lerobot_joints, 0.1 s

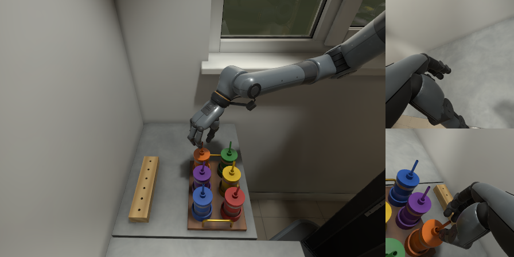R joints -28 32 14 115 45 -51 -14, 407 -461 197, 7 1 -100, 99 8 8, 23, tips 17 27 124, 25 67 124, 6 67 124, -13 40 66. L joints -6 11 -40 130 -18 -89 36, 430 85 303, 0 0 -100, -100 0 0, 96, tips 17 13 122, 29 -106 123, 6 -107 125, -18 -107 121. Torso joints 886. Base. Camera 661 -81 686, -35 -64 -69, -87 49 -1
{"right_j1.pos": -27.6, "right_j2.pos": 31.9, "right_j3.pos": 13.8, "right_j4.pos": 114.7, "right_j5.pos": 45.1, "right_j6.pos": -51.2, "right_j7.pos": -13.5, "right_grip.pos": 24, "right_thumb_x.pos": 16.7, "right_thumb_y.pos": 27.2, "right_thumb_z.pos": 123.8, "right_index_x.pos": 25.3, "right_index_y.pos": 66.9, "right_index_z.pos": 124.3, "right_middle_x.pos": 5.6, "right_middle_y.pos": 66.8, "right_middle_z.pos": 124.5, "right_ring_x.pos": -13.1, "right_ring_y.pos": 40.4, "right_ring_z.pos": 66.5, "left_j1.pos": -6.1, "left_j2.pos": 11.1, "left_j3.pos": -40.2, "left_j4.pos": 129.9, "left_j5.pos": -18.4, "left_j6.pos": -89.0, "left_j7.pos": 36.1, "left_grip.pos": 100, "left_thumb_x.pos": 16.8, "left_thumb_y.pos": 12.6, "left_thumb_z.pos": 122.0, "left_index_x.pos": 29.1, "left_index_y.pos": -106.0, "left_index_z.pos": 123.5, "left_middle_x.pos": 5.6, "left_middle_y.pos": -106.9, "left_middle_z.pos": 124.6, "left_ring_x.pos": -18.0, "left_ring_y.pos": -107.0, "left_ring_z.pos": 121.0, "t1.pos": 885.6, "forward.pos": 0.0, "left.pos": 0.0, "turn_left.pos": 0.0}

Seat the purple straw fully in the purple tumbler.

{"right_j1.pos": -28.2, "right_j2.pos": 33.1, "right_j3.pos": 15.4, "right_j4.pos": 118.3, "right_j5.pos": 45.6, "right_j6.pos": -54.1, "right_j7.pos": -11.2, "right_grip.pos": 25, "right_thumb_x.pos": 16.8, "right_thumb_y.pos": 26.9, "right_thumb_z.pos": 123.8, "right_index_x.pos": 25.4, "right_index_y.pos": 67.7, "right_index_z.pos": 124.6, "right_middle_x.pos": 5.6, "right_middle_y.pos": 67.0, "right_middle_z.pos": 125.1, "right_ring_x.pos": -13.2, "right_ring_y.pos": 40.4, "right_ring_z.pos": 66.6, "left_j1.pos": -6.1, "left_j2.pos": 11.1, "left_j3.pos": -40.2, "left_j4.pos": 129.9, "left_j5.pos": -18.4, "left_j6.pos": -89.0, "left_j7.pos": 36.1, "left_grip.pos": 100, "left_thumb_x.pos": 16.8, "left_thumb_y.pos": 12.6, "left_thumb_z.pos": 122.0, "left_index_x.pos": 29.1, "left_index_y.pos": -106.0, "left_index_z.pos": 123.5, "left_middle_x.pos": 5.6, "left_middle_y.pos": -106.9, "left_middle_z.pos": 124.6, "left_ring_x.pos": -18.0, "left_ring_y.pos": -107.0, "left_ring_z.pos": 121.0, "t1.pos": 885.6, "forward.pos": 0.1, "left.pos": 0.0, "turn_left.pos": 0.0}
